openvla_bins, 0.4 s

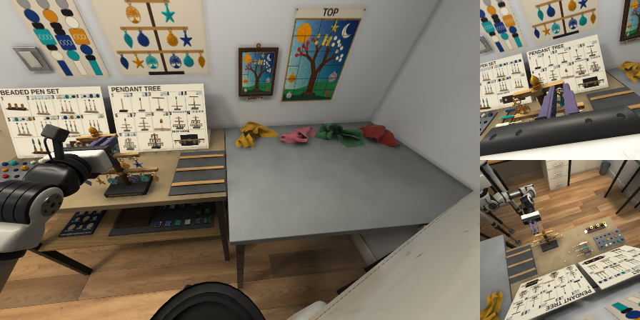R -368 -53 448, -8 -55 83, 100 -6 6, 14. Base. Camera 484, 0 -75 -66

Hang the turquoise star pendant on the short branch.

128 127 131 128 128 128 56 128 128 128
